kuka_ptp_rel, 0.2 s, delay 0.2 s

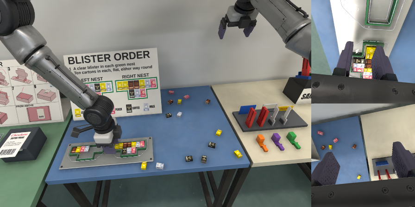R joints -24 3 -23 138 -15 -94 17, 269 -135 324, 37 0 -93, 0 -100 0, 94. L joints -7 58 -91 92 -15 -35 7, -33 378 50, 0 0 -100, 99 -11 0, 35. Torso joints 672. Base. Camera -456 207 576, 78 0 -63, -6 -100 -6

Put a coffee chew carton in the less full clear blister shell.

L: PTP_REL {A1 -0.45, A2 -4.49, A3 -0.57, A4 0.94, A5 0.25, A6 -5.55, A7 -2.84}
